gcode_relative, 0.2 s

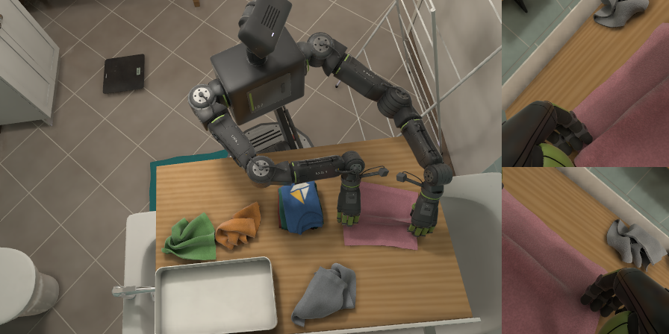R 550 92 867, 1 0 -100, 89 -46 1, 58, tips 15 10 124, 21 83 125, 4 83 125, -12 83 122, -28 86 109. L 673 258 867, 0 -1 -100, -78 63 0, 39, tips 15 -20 125, 21 -74 126, 4 -75 125, -12 -75 121, -28 -77 109. Base. Camera 805 -252 2248, -38 6 -92, 41 90 -11

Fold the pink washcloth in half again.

T1 G91 G1 X0.0 Y-0.1 Z-0.4 A0.0 B0.0 C0.0 S51.4
T1 M100 (thumb) -0.1 5.2 0.0
T1 M100 (index) 0.0 -5.2 0.0
T1 M100 (middle) 0.0 -5.4 -0.2
T1 M100 (ring) 0.0 -5.1 0.0
T1 M100 (little) -0.1 -5.8 0.0
T2 G91 G1 X0.0 Y0.0 Z0.0 A0.0 B0.0 C0.0 S33.0
T2 M100 (thumb) -0.4 -6.2 -0.1
T2 M100 (index) 0.0 5.2 -0.3
T2 M100 (middle) 0.1 4.4 0.4
T2 M100 (ring) 0.0 5.6 0.0
T2 M100 (little) -0.1 5.8 0.0
